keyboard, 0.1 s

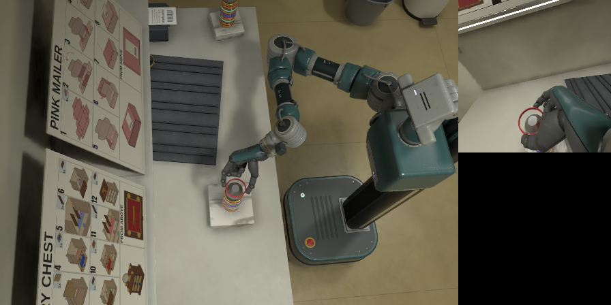R 120 1302 410, -20 65 -73, -96 0 26, 37, tips 15 9 125, 15 79 125, 6 43 68, -10 41 60, -21 40 54. Base. Camera 1514, 7 93 37, 100 -8 0

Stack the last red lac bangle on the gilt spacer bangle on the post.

> f9 w1 x15
